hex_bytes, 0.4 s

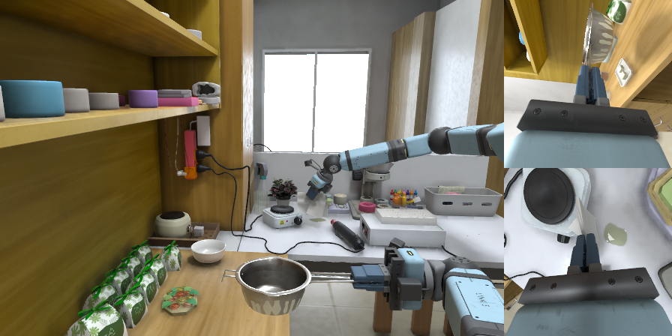R 251 411 1447, -41 84 35, 65 0 76, 2. L 192 320 587, -100 3 9, 3 100 0, 4. Camera 535, 0 20 98, 100 0 0

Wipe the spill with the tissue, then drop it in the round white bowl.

70D9C1A1F800800800FFF7FF800800800800800FFF
